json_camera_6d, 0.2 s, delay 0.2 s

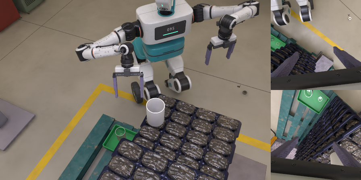R -34 28 1272, 4 93 36, 100 -1 -8, 128. L 485 -181 1358, 7 63 78, 95 -28 14, 128. Camera 1641, -7 -63 -78
{"right": {"position": [-0.034, 0.028, 1.272], "rotation": [0.069, -0.363, 0.929, 0.997, -0.015, -0.080], "gripper": 0.128}, "left": {"position": [0.485, -0.181, 1.358], "rotation": [-0.308, -0.725, 0.616, 0.949, -0.282, 0.142], "gripper": 0.128}}

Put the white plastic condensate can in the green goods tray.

{"right": {"position": [-0.006, -0.001, 1.183], "rotation": [-0.007, -0.355, 0.935, 0.996, -0.083, -0.024], "gripper": 0.128}, "left": {"position": [0.486, -0.181, 1.358], "rotation": [-0.308, -0.726, 0.615, 0.949, -0.282, 0.143], "gripper": 0.128}}
